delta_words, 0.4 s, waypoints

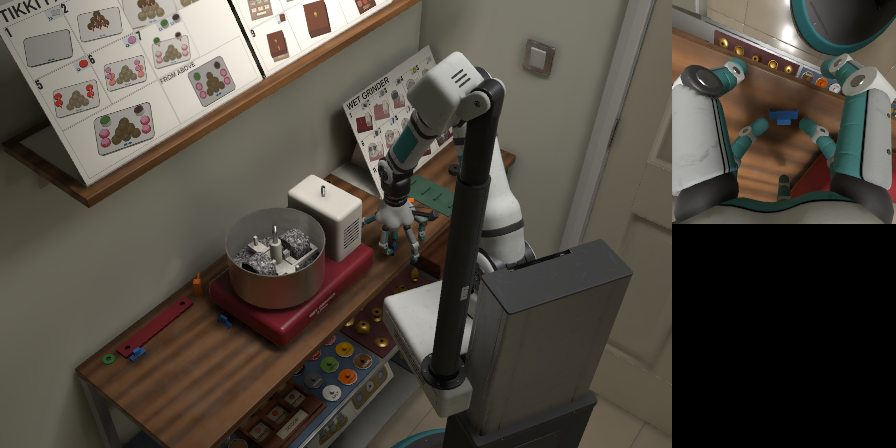R 160 1405 1456, 5 100 -2, -95 4 -31, 131, tips 0 -74 147, 70 -23 147, 17 23 147, -69 95 129, -27 -9 147. Base. Camera 2286, 0 68 74, 100 0 0

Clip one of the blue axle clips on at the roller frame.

R right 0 close 4t500500500i500500500m496495501r500500500l506502501 B500500500
